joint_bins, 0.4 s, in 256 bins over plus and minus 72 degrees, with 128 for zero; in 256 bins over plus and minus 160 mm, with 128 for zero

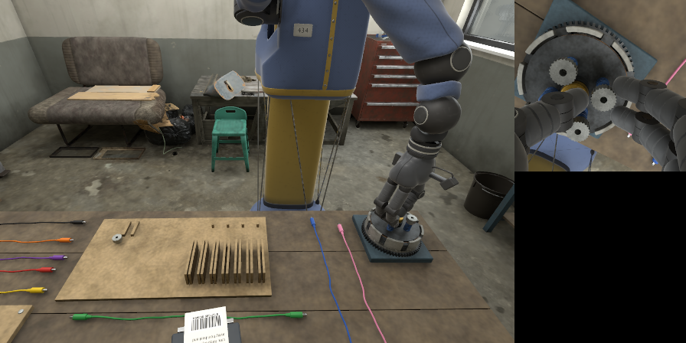R joints 117 -7 -137 95 -38 22 -109, 729 153 117, 1 0 -100, 51 -86 0, 21, tips 0 -22 176, 15 21 178, -15 21 178. Torso joints 732. Base. Camera 1229 -190 579, -82 -1 -57, -2 100 1

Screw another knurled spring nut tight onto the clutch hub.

126 130 132 127 123 126 146 23 128 128 128 128 129 127 128 124 128 128 128 128 128
